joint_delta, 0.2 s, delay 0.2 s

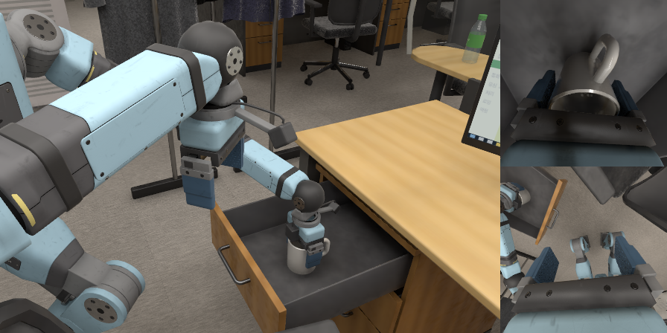R joints 95 9 -82 83 -86 99 -105, 588 48 977, 0 0 -100, 0 -100 0, 94. L joints 43 36 -54 68 55 -80 68, 665 383 550, 0 0 -100, 70 -71 0, 85. Torso joints 132. Camera 789 -377 1297, -28 79 -54, 94 34 0

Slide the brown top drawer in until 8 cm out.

R500500500501500500500500 L502504502509501492503509
